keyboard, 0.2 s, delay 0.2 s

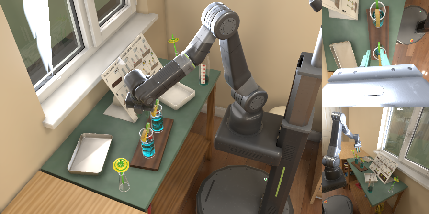R -135 984 1043, 1 97 25, 97 5 -23, 26. Base. Camera 1220, -4 67 74, 100 6 0

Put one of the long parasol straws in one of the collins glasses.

> a15 r4 s46 k1 j1 z5
